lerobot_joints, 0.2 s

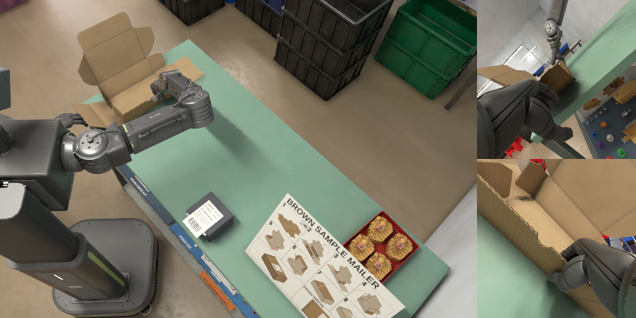R joints 87 64 -117 94 99 -28 -21, 513 -308 826, -4 -5 -100, 75 66 -6, 0, tips 13 32 103, 17 41 102, 5 42 103, -10 41 100, -23 43 92. L joints 73 39 -123 130 -22 -47 94, 358 -11 838, 26 -33 -91, -56 72 -42, 51, tips 13 -8 104, 18 -72 105, 3 -71 105, -10 -73 102, -23 -71 92. Torso joints 714. Base. Camera -458 -537 2084, 48 -5 -88, -4 -100 4
{"right_j1.pos": 87.0, "right_j2.pos": 64.5, "right_j3.pos": -117.0, "right_j4.pos": 93.5, "right_j5.pos": 99.3, "right_j6.pos": -28.2, "right_j7.pos": -20.9, "right_grip.pos": 0, "right_thumb_x.pos": 13.0, "right_thumb_y.pos": 31.8, "right_thumb_z.pos": 102.7, "right_index_x.pos": 16.6, "right_index_y.pos": 40.7, "right_index_z.pos": 102.0, "right_middle_x.pos": 5.4, "right_middle_y.pos": 41.7, "right_middle_z.pos": 103.3, "right_ring_x.pos": -9.9, "right_ring_y.pos": 40.5, "right_ring_z.pos": 99.7, "right_little_x.pos": -22.9, "right_little_y.pos": 43.3, "right_little_z.pos": 91.9, "left_j1.pos": 73.1, "left_j2.pos": 38.9, "left_j3.pos": -123.3, "left_j4.pos": 129.9, "left_j5.pos": -22.3, "left_j6.pos": -46.6, "left_j7.pos": 94.5, "left_grip.pos": 64, "left_thumb_x.pos": 12.9, "left_thumb_y.pos": -7.6, "left_thumb_z.pos": 104.5, "left_index_x.pos": 17.8, "left_index_y.pos": -72.3, "left_index_z.pos": 105.4, "left_middle_x.pos": 3.5, "left_middle_y.pos": -70.6, "left_middle_z.pos": 105.4, "left_ring_x.pos": -10.3, "left_ring_y.pos": -72.9, "left_ring_z.pos": 102.2, "left_little_x.pos": -23.1, "left_little_y.pos": -70.5, "left_little_z.pos": 91.6, "t1.pos": 714.0, "forward.pos": 0.0, "left.pos": 0.0, "turn_left.pos": 0.0}

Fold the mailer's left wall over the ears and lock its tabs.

{"right_j1.pos": 85.5, "right_j2.pos": 63.5, "right_j3.pos": -117.1, "right_j4.pos": 92.2, "right_j5.pos": 100.3, "right_j6.pos": -27.4, "right_j7.pos": -22.3, "right_grip.pos": 0, "right_thumb_x.pos": 19.4, "right_thumb_y.pos": 69.4, "right_thumb_z.pos": 77.5, "right_index_x.pos": 16.5, "right_index_y.pos": 25.1, "right_index_z.pos": 93.6, "right_middle_x.pos": 4.4, "right_middle_y.pos": 34.2, "right_middle_z.pos": 99.4, "right_ring_x.pos": -9.8, "right_ring_y.pos": 39.4, "right_ring_z.pos": 99.3, "right_little_x.pos": -22.8, "right_little_y.pos": 43.3, "right_little_z.pos": 91.9, "left_j1.pos": 71.9, "left_j2.pos": 30.4, "left_j3.pos": -119.6, "left_j4.pos": 121.4, "left_j5.pos": -20.8, "left_j6.pos": -46.1, "left_j7.pos": 96.5, "left_grip.pos": 53, "left_thumb_x.pos": 12.9, "left_thumb_y.pos": -10.7, "left_thumb_z.pos": 104.4, "left_index_x.pos": 17.8, "left_index_y.pos": -67.2, "left_index_z.pos": 105.4, "left_middle_x.pos": 3.5, "left_middle_y.pos": -66.3, "left_middle_z.pos": 105.4, "left_ring_x.pos": -10.3, "left_ring_y.pos": -68.0, "left_ring_z.pos": 102.2, "left_little_x.pos": -23.1, "left_little_y.pos": -68.0, "left_little_z.pos": 91.7, "t1.pos": 713.3, "forward.pos": -0.2, "left.pos": 0.0, "turn_left.pos": 0.0}
